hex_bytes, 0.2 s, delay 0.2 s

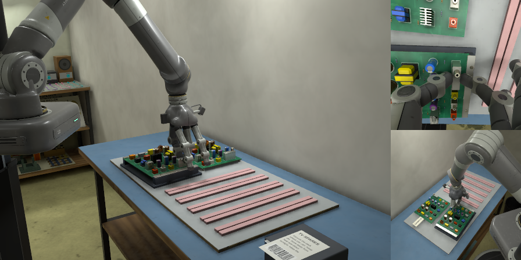R -57 424 1223, 4 100 -4, 55 -6 -83, 9, tips 0 -17 175, 30 97 176, 0 16 177, -30 94 176. Base. Camera 1301, -1 27 96, 100 3 0

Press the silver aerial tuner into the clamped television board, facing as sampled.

8058117B7800800800EB8800800800800800800800800800800800800800800800
